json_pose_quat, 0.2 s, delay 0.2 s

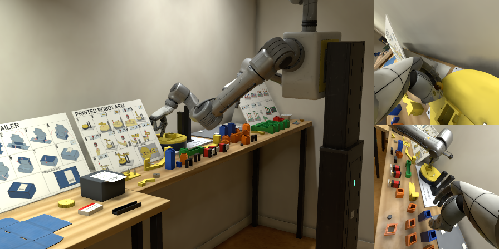R 527 -158 192, 0 0 -100, 67 75 0, 43, tips 14 21 134, 26 80 135, 7 80 135, -11 43 71. L 703 240 88, 0 0 -100, -48 -88 0, 20, tips 16 -33 134, 25 -70 135, 7 -68 135, -11 -44 69. Base. Camera -758 2057 604, 57 -80 -20, -82 -58 0
{"right": {"position": [0.527, -0.158, 0.192], "rotation": [0.001, -0.357, -0.934, 0.001], "gripper": 0.043, "thumb": [0.014, 0.021, 0.134], "index": [0.026, 0.080, 0.135], "middle": [0.007, 0.080, 0.135], "ring": [-0.011, 0.043, 0.071]}, "left": {"position": [0.703, 0.240, 0.088], "rotation": [0.002, -0.969, 0.246, 0.001], "gripper": 0.020, "thumb": [0.016, -0.033, 0.134], "index": [0.025, -0.070, 0.135], "middle": [0.007, -0.068, 0.135], "ring": [-0.011, -0.044, 0.069]}, "base": [0.000, 0.000, 0.000]}

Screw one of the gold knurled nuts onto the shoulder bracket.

{"right": {"position": [0.527, -0.157, 0.192], "middle": [0.007, 0.081, 0.135]}, "left": {"position": [0.702, 0.242, 0.088], "rotation": [-0.001, -0.776, 0.631, 0.001], "gripper": 0.004, "thumb": [0.017, -0.048, 0.129], "index": [0.024, -0.063, 0.133], "middle": [0.006, -0.062, 0.132], "ring": [-0.011, -0.044, 0.065]}}
